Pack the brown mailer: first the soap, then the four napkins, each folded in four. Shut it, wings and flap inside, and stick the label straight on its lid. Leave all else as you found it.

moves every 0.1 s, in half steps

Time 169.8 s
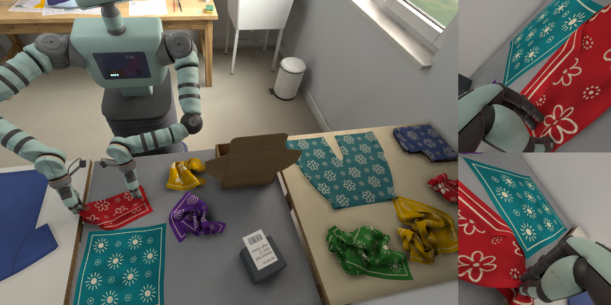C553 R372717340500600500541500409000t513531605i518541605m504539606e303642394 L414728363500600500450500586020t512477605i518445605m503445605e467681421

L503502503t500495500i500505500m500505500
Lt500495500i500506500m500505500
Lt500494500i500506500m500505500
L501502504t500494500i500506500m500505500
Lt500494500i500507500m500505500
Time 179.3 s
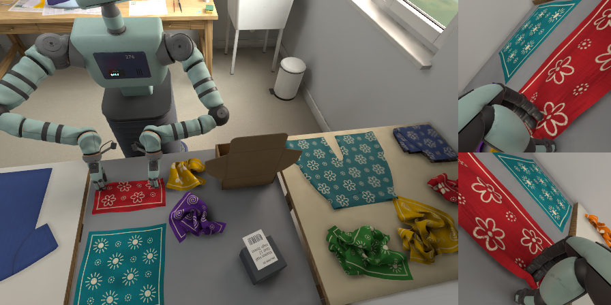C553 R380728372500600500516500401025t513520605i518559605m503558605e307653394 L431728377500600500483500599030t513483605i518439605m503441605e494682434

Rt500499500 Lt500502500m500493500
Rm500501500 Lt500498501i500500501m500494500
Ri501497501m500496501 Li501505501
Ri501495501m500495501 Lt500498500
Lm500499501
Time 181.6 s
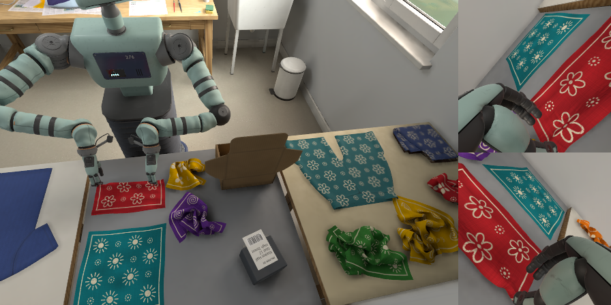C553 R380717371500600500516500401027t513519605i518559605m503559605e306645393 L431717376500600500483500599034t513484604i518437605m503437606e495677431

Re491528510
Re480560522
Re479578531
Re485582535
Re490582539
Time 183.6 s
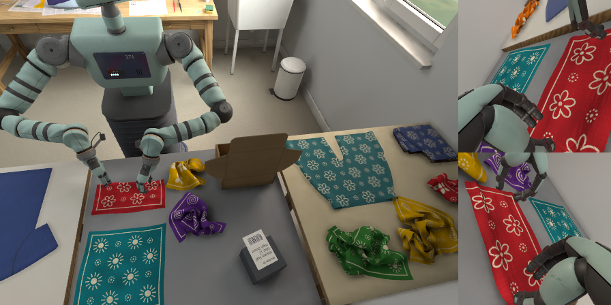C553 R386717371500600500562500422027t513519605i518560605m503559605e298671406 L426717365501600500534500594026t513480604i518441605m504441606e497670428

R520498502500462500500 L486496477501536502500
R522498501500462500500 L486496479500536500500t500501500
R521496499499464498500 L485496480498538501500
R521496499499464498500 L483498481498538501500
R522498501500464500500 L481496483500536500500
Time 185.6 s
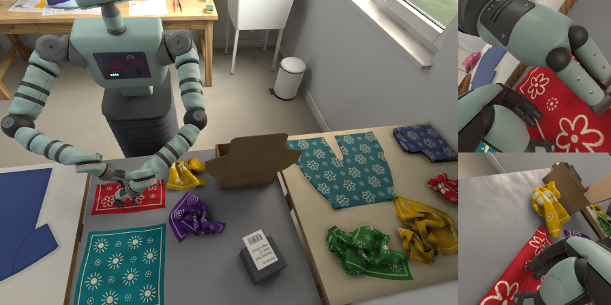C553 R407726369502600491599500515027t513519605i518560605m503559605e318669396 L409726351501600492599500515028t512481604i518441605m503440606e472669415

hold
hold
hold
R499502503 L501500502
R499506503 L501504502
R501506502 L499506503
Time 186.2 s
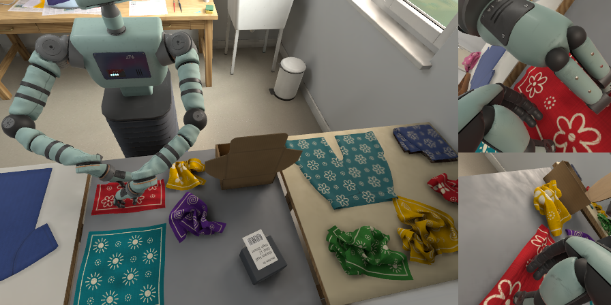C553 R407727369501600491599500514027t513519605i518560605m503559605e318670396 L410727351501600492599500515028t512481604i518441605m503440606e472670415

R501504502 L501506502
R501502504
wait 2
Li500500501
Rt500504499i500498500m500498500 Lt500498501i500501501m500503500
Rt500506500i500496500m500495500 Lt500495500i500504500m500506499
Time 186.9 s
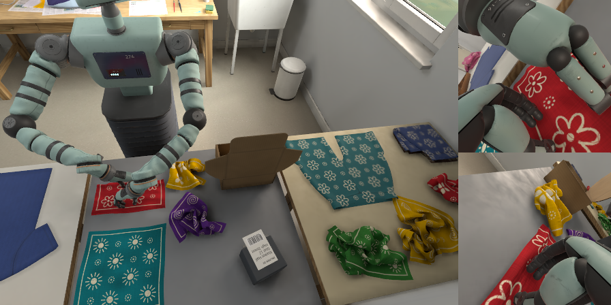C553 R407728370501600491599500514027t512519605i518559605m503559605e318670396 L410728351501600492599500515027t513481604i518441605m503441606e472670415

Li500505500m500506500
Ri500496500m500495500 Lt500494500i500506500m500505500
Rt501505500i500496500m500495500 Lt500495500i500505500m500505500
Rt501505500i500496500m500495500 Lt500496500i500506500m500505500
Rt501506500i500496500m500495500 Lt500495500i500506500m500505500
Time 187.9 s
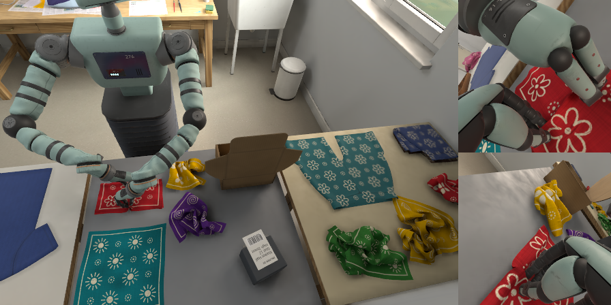C553 R407728370502600491599500514002t512532605i518548606m503545605e318670396 L410727351501600492599500515000t513468605i518455606m503456606e471670415

Rt501508499i500494500m500495500 Lt500492499i500507498m500506499
Rt501504498i500494499m500494499 Li500504499m500502499
Rt501504498i500492498m500498499 Lt501490497i499507498m500503498
Rt501510498i500496499m500497499 Lt501484495i498511496m501506497
Rt501516496i499494498m501497498 Li498512496
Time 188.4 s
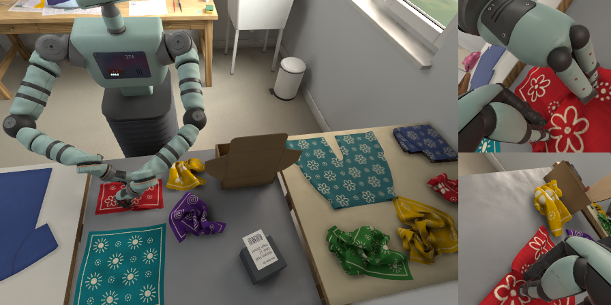C553 R407728370502600491599500514000t512531606i518544606m503542606e319670396 L410727351501600492599500515000t513467606i519456606m503458606e472670415

Rt502520495i499492497m501495498 Lt501484495
Rt502520494m501494497
hold
hold
R499492503 L501492504
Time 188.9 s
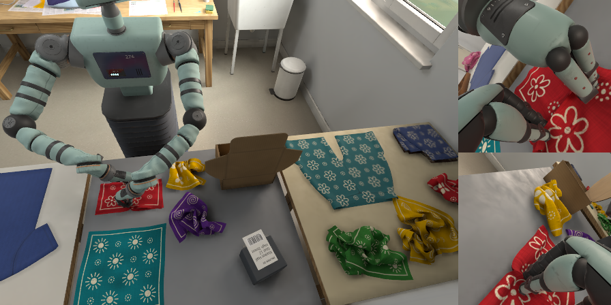C553 R407727369502600491599500514000t512533606i518545606m504544607e318670396 L410727351501600492599500515000t513467606i518456606m504458606e472670415

R499480503 L501480504
R501472502 L501472502
R501470504 L499468503
R499468504 L499468504
R499472503 L499472504
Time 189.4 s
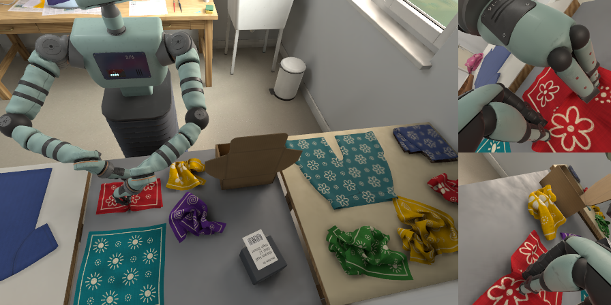C553 R407721370501600491599500514000t512533606i518545606m504544607e317666395 L410721351501600492599500515000t513467606i518456606m504458606e474667414

R501482502 L501482502
hold
hold
hold
R501506502 L501506504
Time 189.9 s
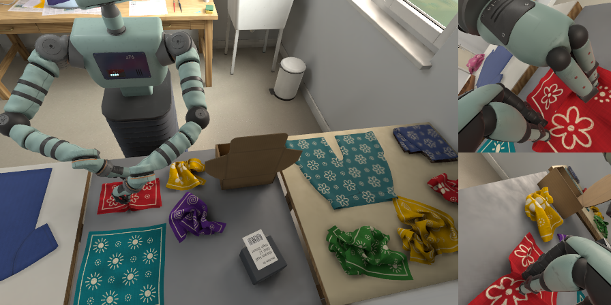C553 R407719369501600491599500515000t512533606i518545606m504544607e317665394 L410719351501600492599500515000t513467606i518456606m504458606e475667414

R501514502 L501514504
R499518503 L499518503
R499518503 L501518502
R499518503 L501518502
R501516502 L499516503
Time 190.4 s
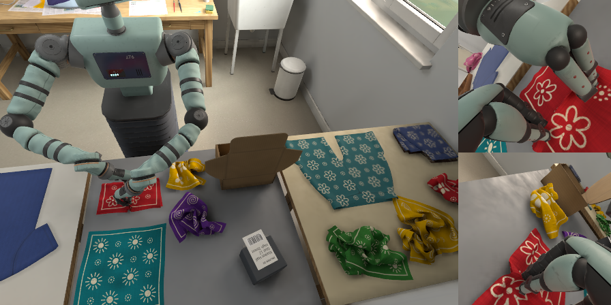C553 R407725369501600492599500514000t512533606i518545606m504544607e318668395 L410725351501600492599500515000t513467606i518456606m504458606e473669415

R501508502 L501508504
R501502502 L501500504
hold
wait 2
Rt502517495m500494497 Li498511496
Rt501509497i499497498m500500498 Lt500492497i499504498m499499498
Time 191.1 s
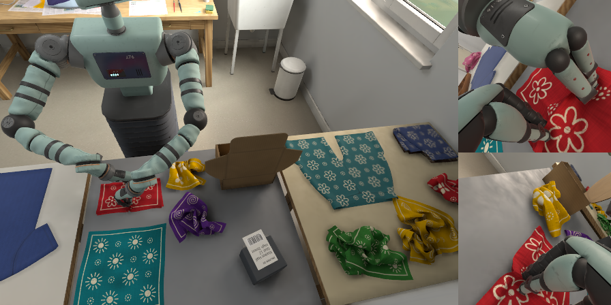C553 R407726369501600491599500515000t512533606i518545606m504544607e318669396 L410726351501600492599500515000t513467606i518456606m504458606e472670415

Rt501496499i499507500m500508499 Lt500504499i500492501m499490500
Rt500488499i499513500m500513500 Lt500511499i500492499m500486500
Rt501487498i500511499m500512499 Lt501512498i500486499m500487500
Rt500490499i500507499m500507499 Lt500510499
Rt500496499i500502499m500502499 Lt500504499i500493499
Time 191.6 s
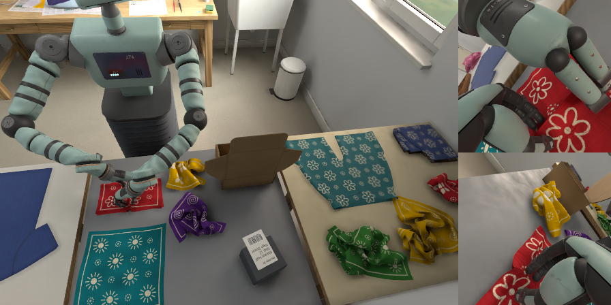C553 R407726369501600491599500515022t513522604i518557605m503557605e318669396 L410726351501600492599500515021t513478604i518444605m503444605e472670415

Rt500499500 Lt500501500i500498500
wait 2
R501500502 L501500502
R501504502 L501504502
R499506503 L501506502
R499506503 L501506502
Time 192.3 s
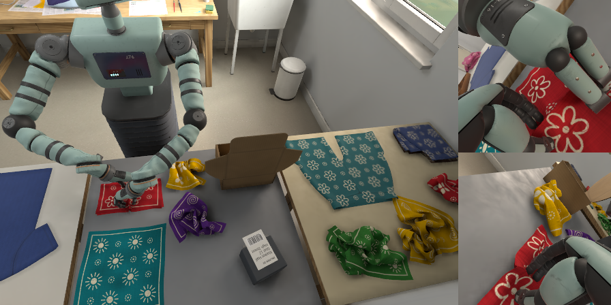C553 R407727369501600491599500514022t513522604i518557605m503557605e318670396 L410727351501600492599500515022t513478604i518443605m503443605e472670415

hold
L501502504
R501500502
hold
Rt500503500i500498500m500498500 Lt500497500i500501500m500503500
Rt500505500i500496500m500495500 Lt500495500i500504500m500505500
Lm500505500
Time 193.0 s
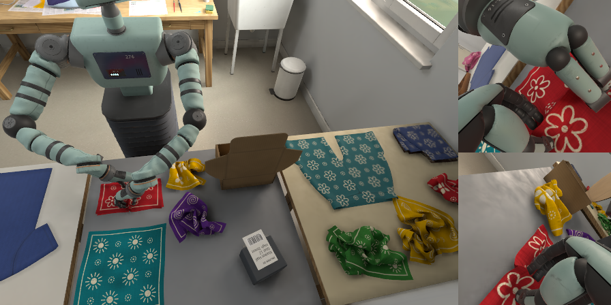C553 R407728369502600491599500514019t512523604i517555605m503555605e318670396 L410728351501600492599500515019t513476604i517444605m503445605e471671415

Rt500505500i500496500m500495500 Lt500495500m500505500
Rt500505500i500496500m500495500 Lt500495500i500504500m500505500
Ri500496500m500495500 Lt500495500i500504500m500505500
Rt500505500i500496500m500495500 Lt500495500i500504500m500506500
Rt501505500i500496500m500495500 Lt500495500i500504500m500506500
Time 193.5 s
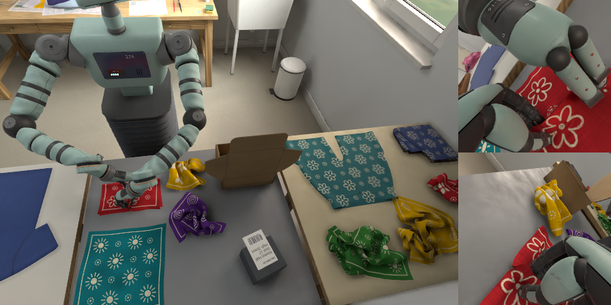C553 R407728370502600491599500514008t512529605i517550605m503548605e318670396 L410728351501600492599500515008t512471605i517449605m503452606e471671415

Rt501505500i500496500m500495500 Lt500494500i500504501m500506500
Rt501505500i500495500m500495500 Lt500494499i500504500m500506499
Rt500506500i500495500m500494500 Lt500493500i500506500m500507499
Rt500507499i500495500m500494499 Lt500493499i500507499
Rt500503499i500494499m500497499 Lt500492499i500507499
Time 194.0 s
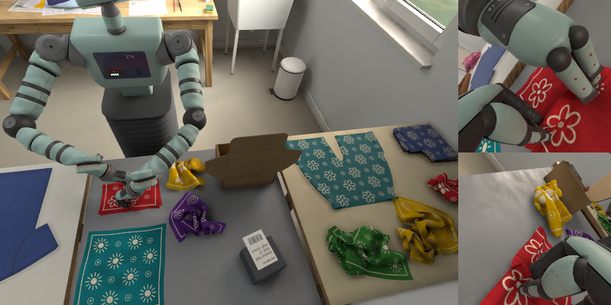C553 R407728370502600491599500514001t512532606i517546606m503544607e318670396 L409727351501600492599500515000t512467606i517454606m503458606e471671415

Ri500493498 Lt500495498i500505498m500503498
Rt501509498i500496499m501495498 Lt501488497i500508498m501506498
Rt502514496i500494497m501494497 Lt501484495i499510496m501507497
Rt502517495i499492497m501493497 Lt501483495i499511496
hold
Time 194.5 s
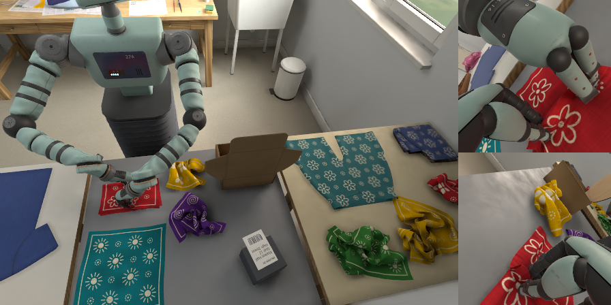C553 R407727369502600491599500514000t512531606i518544606m503544607e318670396 L410727351501600492599500515000t513466606i518455606m503459607e471671415

hold
R499492503 L501494504
R499482503 L501482504
R501466502 L501468502e510480492
R501454502 L501454502
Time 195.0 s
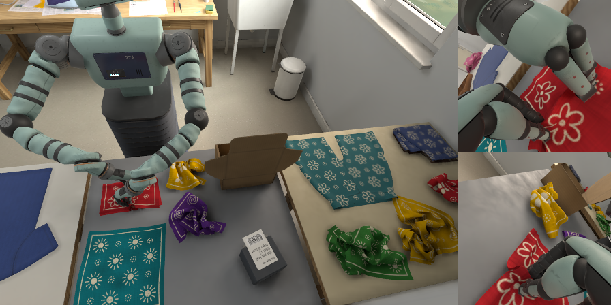C553 R407723369502600491599500515000t512531606i518544606m504544607e317668395 L410723350501600492599500515000t513466606i518455606m503459607e473668414

R501450504 L499450504
R501452504 L501452504
R501462502 L501462502
R498474501 L501472502
R499486503 L499484503
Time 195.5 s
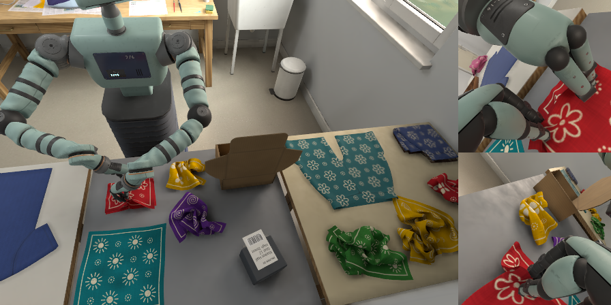C553 R407714369501600491599500515000t512531606i518544606m504544607e316662393 L410714351501600492599500515000t513466606i518455606m503459607e476663413

hold
R501496502
hold
R501496502 L501496504
R501490504 L501490504
R502482506 L501482504
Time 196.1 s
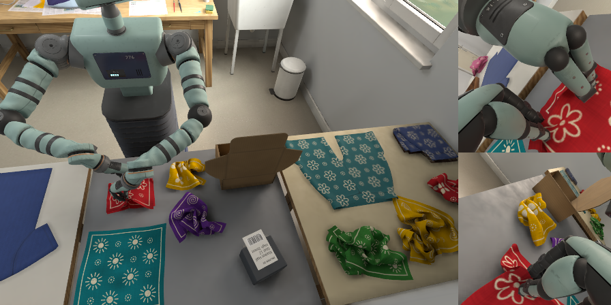C553 R407712370501600491599500514000t512531606i518544606m504544607e316662393 L410712351501600492599500515000t513466606i518455606m503459607e477663413

R502474506 L502472506
R500468506 L503466508
R500464506 L503462508
R503462508 L500462506
R503462508 L503464508
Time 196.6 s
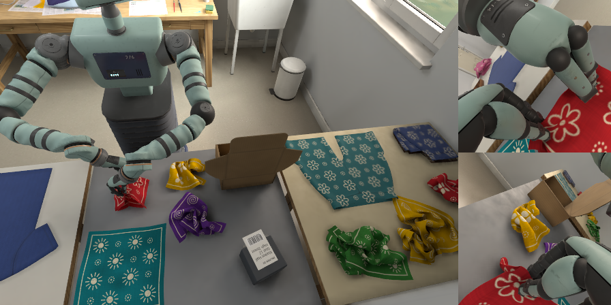C553 R407704371501600491599500514000t512531606i518544606m504544607e315657392 L410704352501600492599500515000t513466606i518455606m503459607e480659412

R503464508 L503464508
R503464508 L500462506
R502464506 L502464506
R500470506 L503472508
R500478506 L500478506
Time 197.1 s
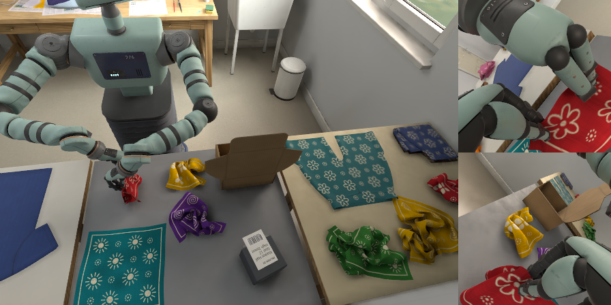C553 R408695372501600491599500515000t512531606i518544606m504544607e315652391 L411695353501600492599500515000t513466606i518455606m503459607e482654412

hold
hold
hold
hold
hold
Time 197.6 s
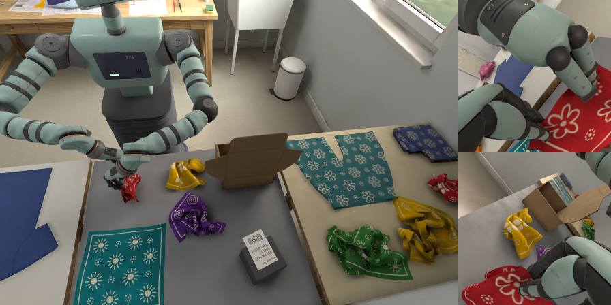C553 R408695372501600491599500515000t512531606i518544606m504544607e315651390 L410695353501600492599500515000t513466606i518455606m503459607e482653412

L501496504
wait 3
R501496502
hold
R501490502504500501500 L501492502504500501500
R501480502511500502500 L499486503511500502500
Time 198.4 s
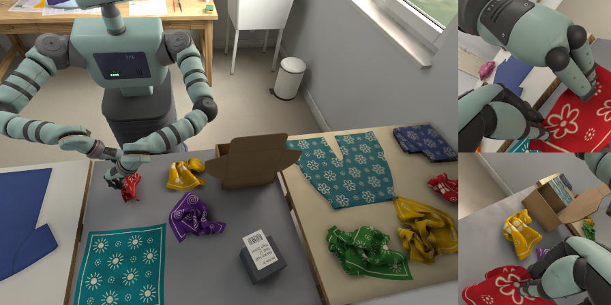C553 R408693372501600494599500514000t512531606i518544606m504544607e315650390 L411694353501600495599500515000t513466606i518455606m503459607e482653412

R499472503518500502500 L499482504518500502500
R499466503522500503500 L499482504522500503500
R501466504525500504500 L498484505525500504500
R501468504527500503500 L498486507525500504500
R499472504527500503500 L500490511525500504500
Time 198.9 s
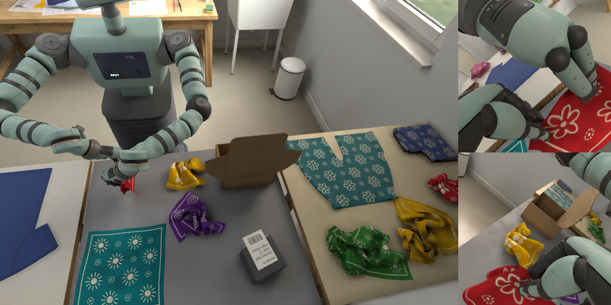C553 R408685373498599517599500514000t512531606i518544606m504544607e318646388 L410690355497599516599500515000t513466606i518455606m503459607e476650409

R498476507525500504500 L500492511525500504500
R499480509525500504500 L498494513525500504500
R499482509525500504500 L499496515525500504500
R501484508520500503500 L498496513520500503500
R500490506513500502500 L500496511513500502500
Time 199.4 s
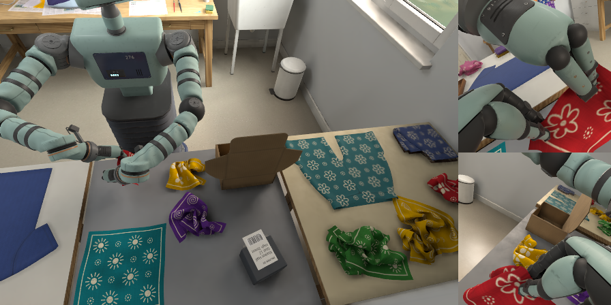C553 R407681375495593537599500514000t512531606i518544606m504544607e322644387 L410690358493593537599501515000t513466606i518455606m503459607e471650407

R499494504507500502500
hold
L501498504500500500500
hold
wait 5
Lt500487496i499509497m500505497
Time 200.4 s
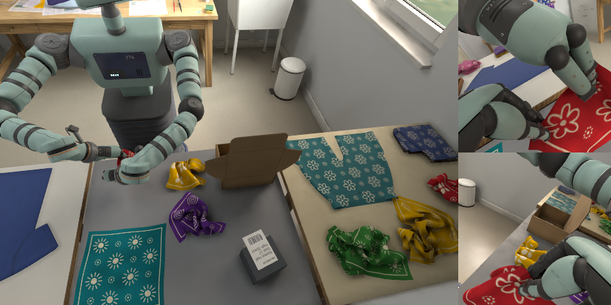C553 R407681375494592539599500515000t512531606i518544606m504544607e323644387 L410690359494592538599501515000t513466606i518455606m503459607e470650407

Lt500496498i499502498m500498498
Lt500506499i500494500m500490499
Lt500508498i500492499m501489499
Lt500508498i500489499m501489500
Li500493498m500495500
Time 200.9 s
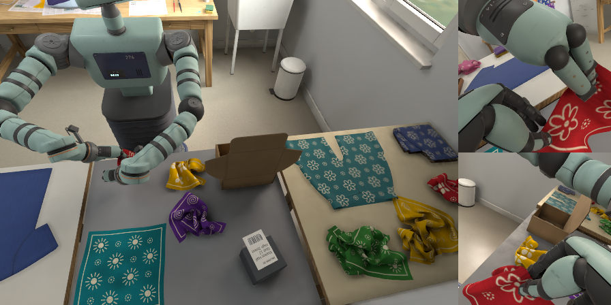C553 R407681375494592539599500515000t512531606i518544606m504544607e323644387 L410690359494592538599501515012t513473604i518449605m504448605e470650407

Lt500502500i500497499m500498500
hold
hold
hold
hold
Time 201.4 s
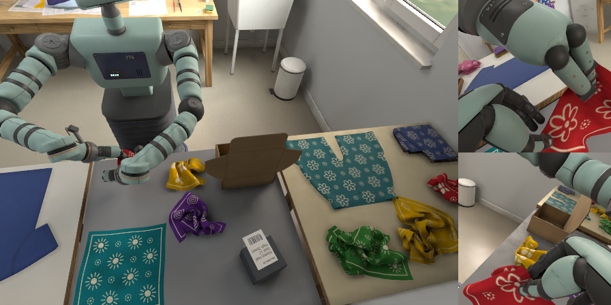C553 R407681375494592539599500515000t512531606i518544606m504544607e323644387 L410690359494592538599501515014t513474604i518447605m503447605e470650407

hold
hold
L500496506
hold
hold
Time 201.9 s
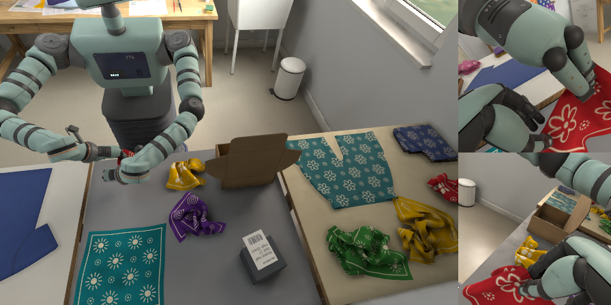C553 R407681375494592539599500515000t512531606i518544606m504544607e323644387 L410690359494592538599501515014t513474604i518447605m503447605e471650407

hold
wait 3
L501504508
L500512513
L498516513
L498516513
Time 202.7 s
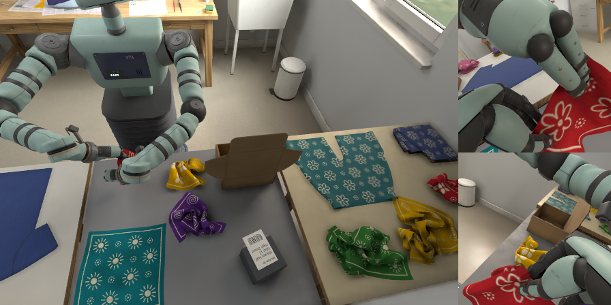C553 R407681375494592539599500515000t512531606i518544606m504544607e323644387 L409693361494592538599501515014t513474604i518447605m503447605e472652408

L498516513
L500514513
L501506510
L500500506
hold
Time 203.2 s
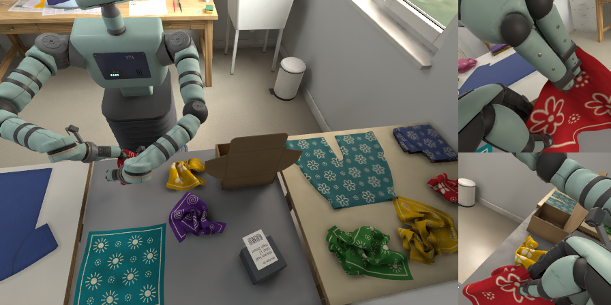C553 R407681375494592539599501515000t512531606i518544606m504544607e323644387 L409696363494592538599501515014t513474604i518447605m503447605e473654409

hold
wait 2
Lt500498500m500502500
Lt500495500i500504500m500505500
Lt500495500
Lt500495500m500505500
